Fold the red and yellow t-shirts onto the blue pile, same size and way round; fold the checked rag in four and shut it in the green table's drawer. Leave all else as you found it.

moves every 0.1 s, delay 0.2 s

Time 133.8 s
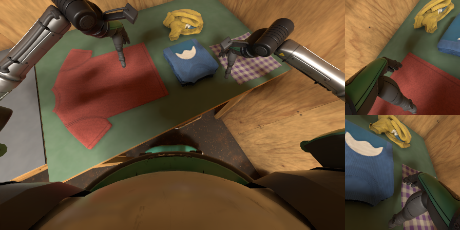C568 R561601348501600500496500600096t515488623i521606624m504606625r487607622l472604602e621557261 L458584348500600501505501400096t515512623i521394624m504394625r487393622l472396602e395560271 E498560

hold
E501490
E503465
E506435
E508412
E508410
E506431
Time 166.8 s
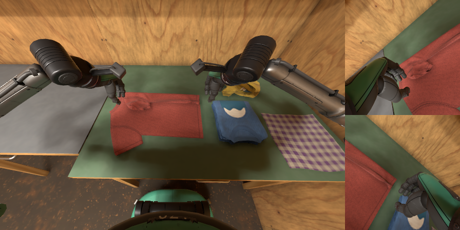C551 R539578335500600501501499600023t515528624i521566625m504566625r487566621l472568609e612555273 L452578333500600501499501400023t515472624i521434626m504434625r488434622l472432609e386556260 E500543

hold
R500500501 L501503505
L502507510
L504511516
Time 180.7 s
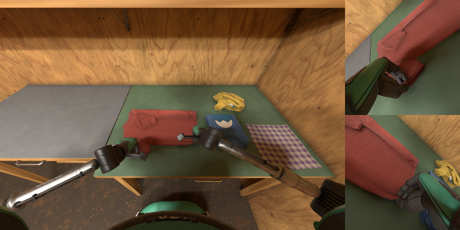C546 R533635332500600501504499600003t516538624i521556625m504555625r487551622l472550610e604586259 L458634315500600501501501400003t515463624i521444625m504444625r487453621l472446609e388577239 E500543

Rt500507500i500493499m500494500 Lt499494500i500506499m500505500
Rt500504498m500496499 Lt500492499i500501499m500505500
Rt501517494i499490496m501495497 Lt500497499m500506500
Rt503531488i498483493m501490495 Lt501484494i499509497m501504498
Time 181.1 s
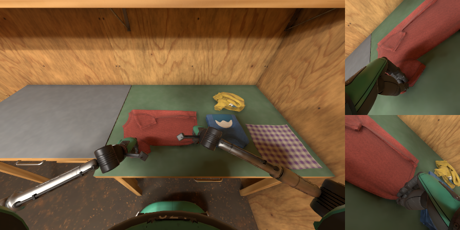C546 R533634332500600501504499600000t515539626i521554627m504552626r487547622l472549610e604586259 L458634315500600501501501400000t515461626i521447626m504448626r487453621l473451609e388577239 E500543

Rt504540483i498479491m501488495 Lt503474488i499516494m501506496
Lt504465483i498520492m501507495
hold
Rt505535483m502488494
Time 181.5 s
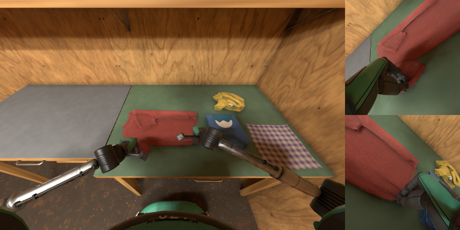C546 R533634332500600501503499600000t514540626i519550625m504551626r487547622l472549610e604586259 L458634315499600501501501400000t515460625i522448626m504450625r487453621l473451609e388577239 E500543

Rt505535483
L499504500
R500504500 Li497519491
hold
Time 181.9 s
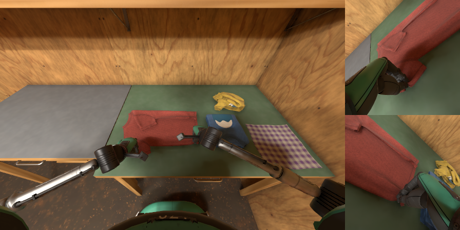C546 R533634332501600501504499600000t515543626i521548625m506551626r487547622l472549610e604586259 L458634315500600501501501400000t515458625i522448626m503450625r487453621l473451609e388577239 E500543

hold
R500502500 L499502501
R500500500 L499498501
R500496501 L499493502
R500492501 L499488503500500500500
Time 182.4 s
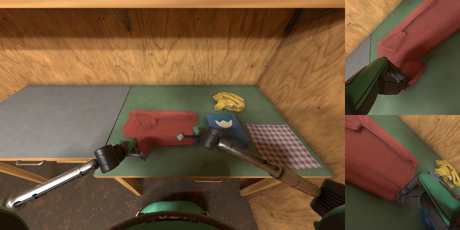C546 R533634332501600501504499600000t515542626i521549625m507550626r487547622l472549610e604586259 L458634315500600501501501400000t515458625i521447626m503450625r487453621l473451609e388577239 E500543

R500490502 L500485504
R500490502 L500484504
R500490502 L500484505
R500490503 L500483506
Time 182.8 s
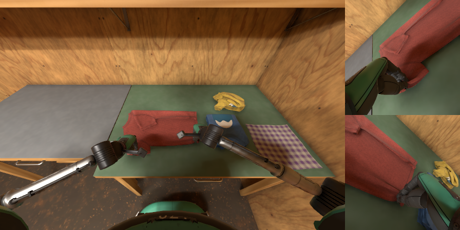C546 R533631332500600500504500600000t515542626i521549625m507550626r487547622l472549610e604585259 L457629316500600500501500400000t515457624i521447626m503449625r487453621l473451609e388576240 E500543

R500491503 L501483507
R500492504 L501484508
R500493504 L500485508
R500494504 L500487508
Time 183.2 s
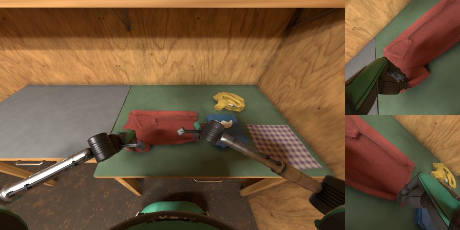C546 R533627333500600500504500600000t515542626i521549625m507550626r487547622l472549610e604585261 L458622318500600500501500400000t515457624i521447626m503449625r487453621l473451609e388575242 E500543

R500495503 L500489507
R500496502 L500492505
L500495503
Le499497503
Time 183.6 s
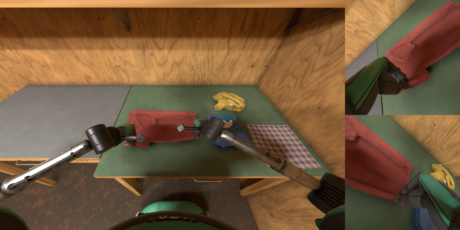C546 R533625335500600500504500600000t515542626i521549625m507550626r487547622l472549610e604584262 L458617321500600500501500400000t515457624i521447626m503449625r487453621l473451609e388575245 E500543

R500500500
L500500500
hold
hold
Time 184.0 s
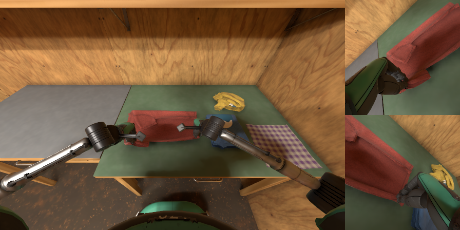C546 R533625335500600500504500600000t515542626i521549625m507550626r487547622l472549610e603584262 L458617322500600500501500400000t515457624i521447626m503449625r487453621l473451609e388574246 E500543

hold
R501500499
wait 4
R500499501499500500500 L500496503499500500500
R500498502 L501493507
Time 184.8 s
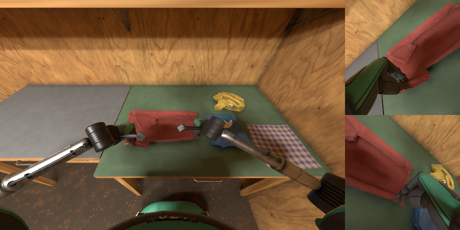C546 R534625335500600500504500600000t515542626i521549625m507550626r487547622l472549610e604584262 L458617322500600500501500400000t515457624i521447626m503449625r487453621l473451609e388574246 E500543

R500497504498500500500 L501489512498500500500
R500497505497500500500 L501487515497500500500
R500497506496500501500 L500486518496500500500
R501498507496500501500 L501488519496500500500
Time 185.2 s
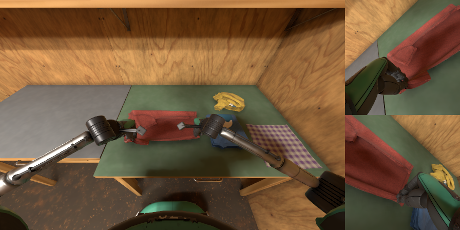C546 R534624336500600498504502600000t515542626i521549625m507550626r487547622l472549610e603584263 L458613325500600498501498400000t515457624i521447626m503449625r487453621l473451609e389575249 E500543

R501498507496500500500 L501490521496500500500
R500499507496499500500 L501493522496500500500
R500499508496499500500 L500495523496500500500
R500500509495500500500 L500496523495500500500
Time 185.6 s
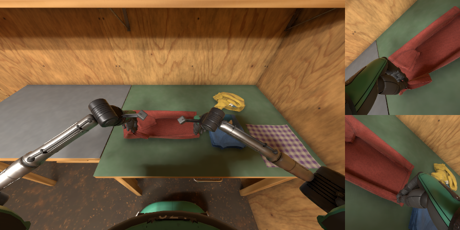C546 R534623338500600492504508600000t515542626i521549625m507550626r487547622l472549610e601584266 L458609333500600492501492400000t515457624i521447626m503449625r487453621l473451609e394577257 E500543

R500500510494500500500 L501496524495500500500
R501500510494500500500 L501497524495500500500
R501500510495500500500 L501499524495500500500
R501500509495500500500 L501500524495500500500
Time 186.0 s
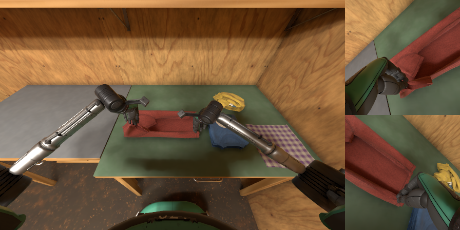C546 R534624342500599484503516599000t515542626i521549625m507550626r487547622l472549610e599583269 L458607342500599485501485401000t515457624i521447626m503449625r487453621l473451609e399578265 E500543

R500501508495500500500 L501502523495500500500
R500501509495500500500e494496511 L500505523495500500500
R500502509495500500500 L500508523495500500500
R500503509495500500500 L500510523495500500500
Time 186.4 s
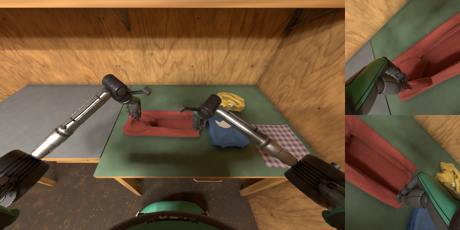C546 R534624345499597477503523597000t515542626i521549625m507550626r487547622l472549610e596583273 L459608352500597476500476403000t515457624i521447626m503449625r487453621l473451609e406578274 E500543

R500504508495500501500 L501511522495500500500
R501504508495500501500 L500511521496500500500
R501504507495500500500 L500512520496500500500
R500504507495500500500 L500513519496500500500
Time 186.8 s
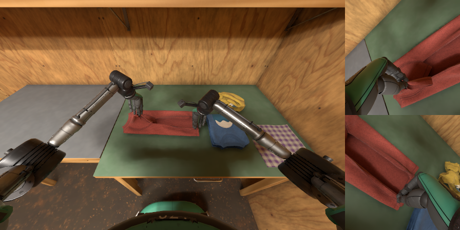C546 R534625348499595470503530595000t514543625i521548625m507549626r487547622l472549610e593581277 L459612361500595469500469405000t515457624i521447626m503449625r487453621l473451609e413576281 E500543

R500504507496500500500 L501514518497499501500
R500505507497500500500 L500514517497499501500
R500505506497500500500t501500499i500502500m497501499r500504500l500504500 L500516516497500500500
R500505506497500500500 L500518515497500500500
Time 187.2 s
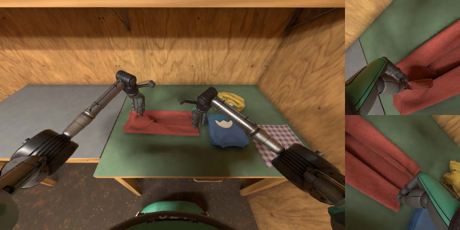C546 R534627351499593463503537593000t514543625i521548625m507549626r487547622l472549610e589581280 L459618368500593463501463407000t515456624i522447626m503449625r487453621l473451609e420574287 E500543

R500505506497500500500i500501500 L501518513498500500500
R500505505497500500500t503518493i499491497m500496498 L500516512498500500500
R500504504497500500500t504527488i499486494m500493496 L500514509498500500500
R500503503t504522491i499488495m500494497 L500510507
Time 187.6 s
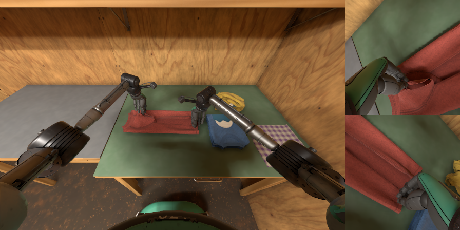C546 R534629353499591459503541591000t513542625i521551625m504550625r487551622l472553610e586580283 L459625374500591458500458409000t515456624i522447626m503449625r487453621l473451609e428572292 E500543

Rt503514495i498492497m500496498 L500506503
Rt503513495
Rt503510496i498493497m501497498
Rt503507498i500495498m501498499 L500499500
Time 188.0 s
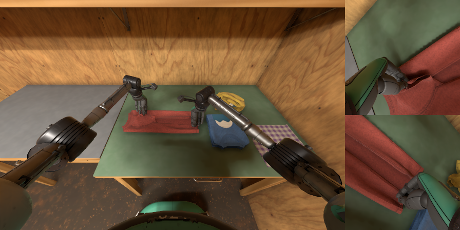C546 R534630354499590457503543590000t513545624i521551626m503550625r487551622l472553610e584580284 L459629376500590457500457410000t514456624i522447626m503449625r487453621l473451609e433570294 E500543

Rt503510497i500494498m501497499
Rt504517493i499490496m500495498
Rt503514495i499492497m500496498
Rt502508497i499495498m500497499
Rt503509496i499494497m501497498
Rt503510496i499493497
Rt504517493i499490496m500495497
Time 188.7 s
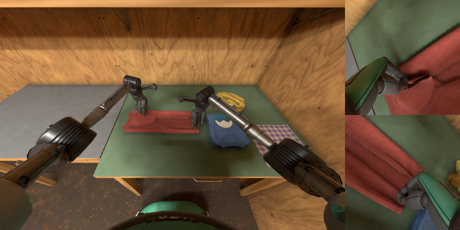C546 R534630354499590457503543590000t513545624i521551626m504551626r487551622l472553610e584580284 L459628377500590457501457410000t514456624i522447626m503449625r487453621l473451609e433570294 E500543

Rt505526488i499485494m500492496
Rt505524489
Rt503516493i497490496m501494498
Rt500492503i496504501m501500500
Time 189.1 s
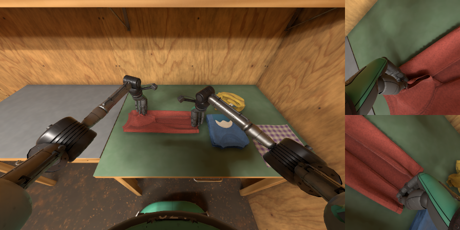C546 R534630354499590457503543590000t514547623i523550625m503551625r487551622l472553610e584580284 L459628377500590457501457410000t514456624i522447626m503449625r487453621l473451609e433570294 E500543

Rt500490503i496504501
Rt502504498i497495497m501497498
Rt503513494i498489495m501495497
Rt504518491i498487494m501493497
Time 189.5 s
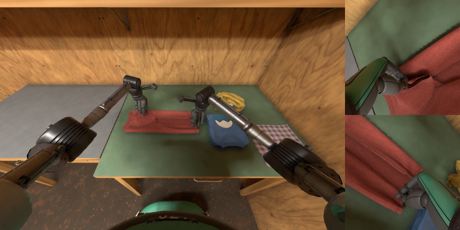C546 R534630354499590457503543590000t514553621i522549625m504550625r487551622l472553610e584580284 L459628377500590457501457410000t514456624i522447626m503449625r487453621l473451609e433570294 E500543

Rt504515492i497488495
Rt503509495i497491496m501495497
Rt504506497i500492496m501495497
R500499500501500500500t504496501i501500499m501502499r500506501l499506501 L500501501503500500500t503480490i498513494m501503497r500495501l499496501
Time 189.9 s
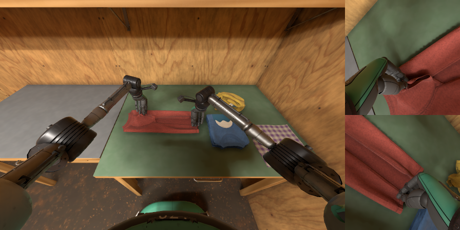C546 R534630354499590457503543590000t513555620i520549625m503550625r487551622l472553610e584580284 L459628377500590457501457410000t514456624i521447626m503449625r487453621l473451609e433570294 E500543

R500497501503500500500t502478505i500516502m501516501r500514501l499516501 L500501503506500500500t501499497i499499498m501494499r500487501l499491501
R500496502504500500500t501464505i500524501m500526502r500525501l500519500 L500502504508500500500t501513500i500490499m501489500r500485500l499484501
R500495503505499500500t501464506i500524502m500520502r500519500l501517499 L500501505509500500500t501516501i500486500m500487501r500490500l500489500
R501495503505498500500t503469505i501521502m501513500r501510499l501508499 L500501507510500500500t501516502i500490500r500492500l499491499
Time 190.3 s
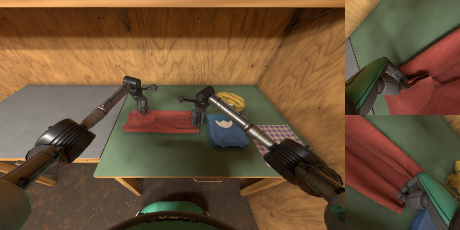C546 R534630355499591459503541591000t514555619i521550624m503553624r487557623l471559611e585580284 L459629377500592461501461408000t514456623i521445626m504447624r487448622l472447610e431571293 E500543

R501494503505498500500t501488500i500508500m501505499r500503499l501507499 L501501508509500500500t500506501i500497500r500496500l501496499
R501494504504498500500 L501501509509500500500t500501500m500499500
R501494504504498500500i499502500 L500501509509500500500m500501500
R501494504503498500500 L500500509508500500500i500501500
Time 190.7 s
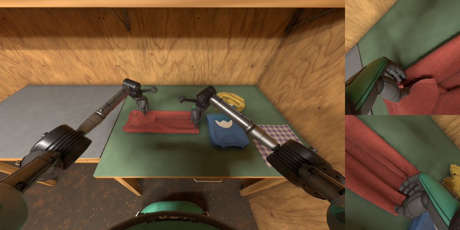C546 R534628356500594465501535594039t515520624i522574625m504574625r488576622l472576609e587580283 L459629381500596473501473404023t515473625i521434626m504434625r487436622l472434609e429574291 E500543

R501494503503498500500 L501500509506500500500
R501493504503498500500 L501500510505500500500
R502493504504498500500 L501500510505500500500
R502494503503498500500 L500500509505500500500
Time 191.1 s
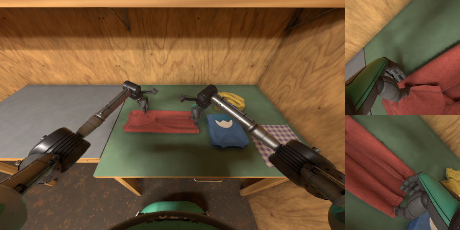C546 R535626358501595469498531595043t515517624i521576626m504576625r487576622l472579609e588579283 L459630385500599483501484401021t515472624i521435626m504435625r487435622l473433609e428575289 E500543

R502495502503498500500 L500500508504500500500
R501495502 L500500506503500500500
R501496502502499500500 L500500505503500500500
L500500503
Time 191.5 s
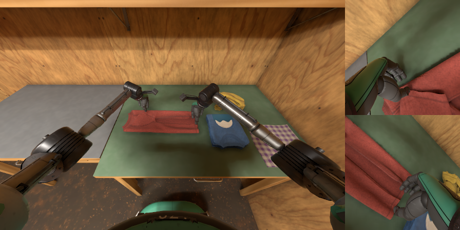C546 R535623360502597474496526596044t515517624i521576626m504576625r487576622l472579609e589579282 L459630389500599490500490401021t515472624i521435625m504435625r487435622l473433609e429575290 E500543

hold
hold
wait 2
R502496503502498501500 L501494502501500500500t500505500i500494500m500494500r500494500l500494500e497496502
R503491506504496501500 L502488505503500500500t500511500i500489500m500489500r500490500l500488500
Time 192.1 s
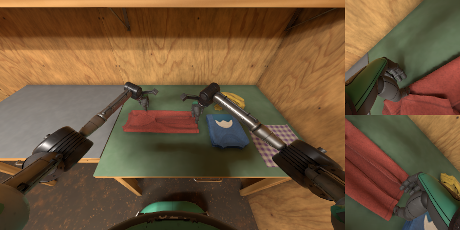C546 R536622360502597476495524597044t515517624i521576626m504576625r487576622l472579609e589579282 L460630391500600492500492400021t515472624i521435625m504435625r487435622l473433609e430575290 E500543

R505485510506494501500 L502482507505500500500i500490500m500490500r500490500
R506482512507492501500 L503480505506500500500
R508481513507491501500 L504476501504503500500r500497500
R509481513506490501500 L505475496502507500500
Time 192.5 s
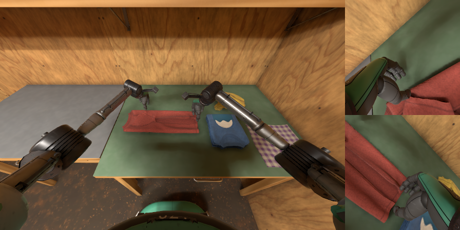C546 R537619363502598480490520597044t515517624i521576626m504576625r487576622l472579609e591578282 L460626392500600496500496400039t515480624i521426626m504426625r487426622l473423609e428574291 E500543

R510481513506489502500 L506475490501509500500
R510482512505488502500 L507476484500510500500
R510483511505488502500 L507477476499510500500
R510484510505489502500 L507477471499510499500
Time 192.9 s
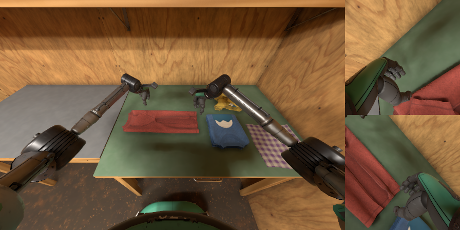C546 R540612369502599490475511596044t515517624i521576626m504576625r487576622l472579609e594575282 L462616391500600501493501400043t515482624i521424626m504424625r487423622l473421609e424573290 E500543

R510486509505490502500 L507479466499510499500
R509488508504490501500 L507481465499509500500
R507490506503492501500 L506485468499507500500
R506493504502494501500 L505490474499505500500
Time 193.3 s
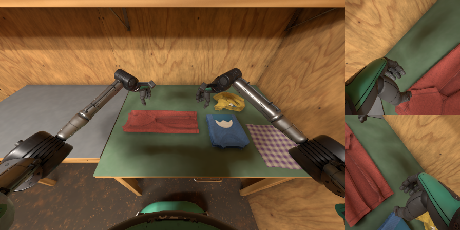C546 R545605373501600497460504591044t515517624i521576626m504576625r487576622l472579609e597572282 L465607380500600501479501402043t515482624i521424626m504424625r487423622l473421609e416574285 E500543

R504497501 L503495485
R501499500501499500500
R500500500
L500500500
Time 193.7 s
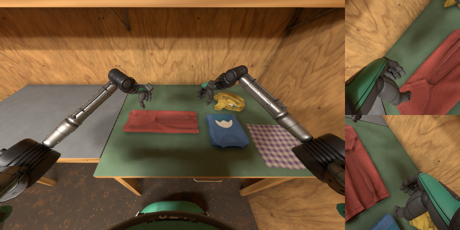C546 R547602375500600500452500587044t515517624i521576626m504576625r487576622l472579609e598571282 L467602370500600501472500404043t515482624i521424626m504424625r487423622l473421609e411575280 E500543

R501500499 L500500500500501500500
R503500498e504497498 L503499499 B500501502
R507500496500501500500 L507499499500501500500 B501502505
R512499494500502500500 L512499499500502499500 B503503508
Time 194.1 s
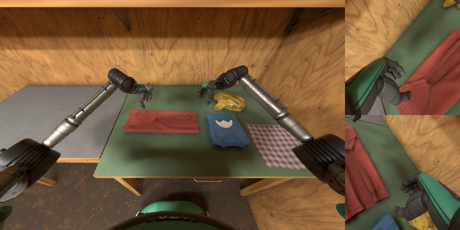C546 R547602375500600500451500587044t515517624i521576626m504576625r487576622l472579609e599571282 L467602370500600500471500404043t515482624i521424626m504424625r487423622l473421609e411575280 E500543

R516500492500503500500 L516501499500502500500 B504504511
R520500491500503501500 L520501499500503500500 B504505515
R524500489499504501500 L524500498500504500500e509499507 B505506518
R527499486499504500500 L526499497500504500500 B506506520
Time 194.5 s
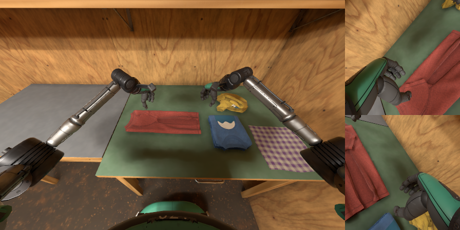C546 R552603373500600501454500589044t515517624i521576626m504576625r487576622l472579609e602570279 L472603370500600500469500405043t515482624i521424626m504424625r487423622l473421609e413576282 E500543

R529500484500504499500 L529499496500504500500 B507507521
R530500484500504500500 L530500496500504500500 B507508523
R531501482499505500500 L531499495500505500500 B507508523
R529500482499505500500 L530500495500505499500 B507508523
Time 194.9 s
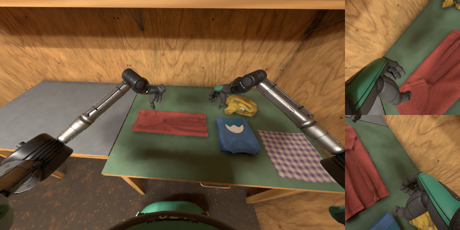C546 R562602368500600501459500591044t515517624i521576626m504576625r487576622l472579609e610569272 L482603369500600500464500407043t515482624i521424626m504424625r487423622l473421609e418575285 E500543

R529499481500505500500 L530499494500505499500 B507508523
R528500482500504500500 L528500494501504500500 B507507522
R525500484500503500500 L525500494501504500500 B506506520
R522500485499503500500 L523500494500503500500 B505506518
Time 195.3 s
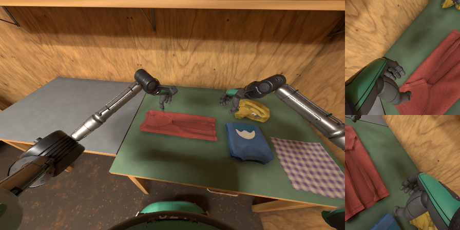C546 R575603360500600500465500594044t515517624i521576626m504576625r487576622l472579609e618565261 L495603367500600500457500410043t515482624i521424626m504424625r487423622l473421609e425576288 E500543

R518500487499503500500 L520499495500503500500 B504506515
R513499489500503500500 L515499496500502500500 B504504512
R510500492 L510499497 B503503509
R507500496 L506500498500501500500
